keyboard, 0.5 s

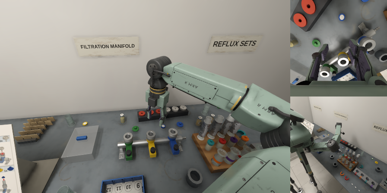R 50 377 382, 0 100 -1, 83 0 -56, 56. Base. Camera 1353, 0 55 83, 100 0 0

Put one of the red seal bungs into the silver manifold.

> a13 f27 w94 e20
